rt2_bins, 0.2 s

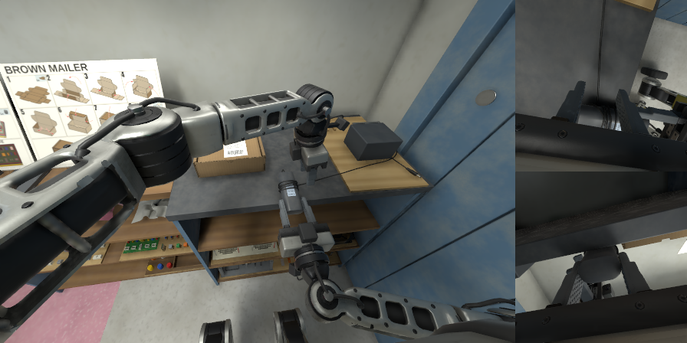R 370 -136 838, 100 0 0, 0 100 0, 48. L 443 -192 868, 0 -16 -99, -100 0 0, 44. Base. Camera 120 -10 1234, 69 -9 -72, -13 -99 0

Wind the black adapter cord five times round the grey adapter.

0 136 127 133 128 128 128 166 130 138 148 128 128 128 93 128 128 128
